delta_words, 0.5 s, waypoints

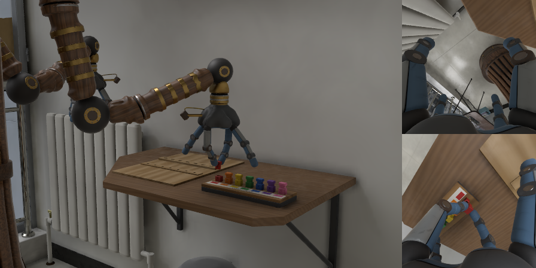R 54 340 1504, -2 100 -1, 62 2 78, 12, tips 0 -16 179, 137 0 165, 0 16 179, -136 0 165. L -455 257 1986, 0 100 0, 88 0 -48, 195, tips 0 110 179, 110 0 179, 0 -110 179, -110 0 179. Camera 432, 0 17 99, 100 0 0

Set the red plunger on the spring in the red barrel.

R right 3 down 10 near 9 tipaway 0 close 12t500502499i500500500m500497498r499500500 L right 0
